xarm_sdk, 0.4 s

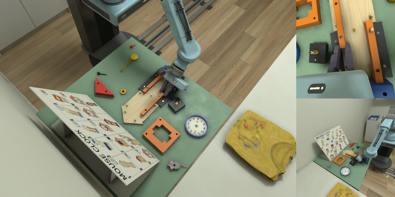R 662 -282 789, -1 -74 -68, -100 1 0, 13. Base. Camera 917 -676 1610, -30 35 -89, 74 67 1
arm.set_servo_cartesian([662.4, -282.3, 789.2, -179.8, -47.4, -90.7])
arm.set_gripper_position(152)
base.move(0.0, 0.0, 0.0)

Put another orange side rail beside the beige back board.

arm.set_servo_cartesian([659.5, -282.1, 788.7, -179.8, -47.1, -90.6])
arm.set_gripper_position(272)
base.move(0.0, -0.1, 0.0)
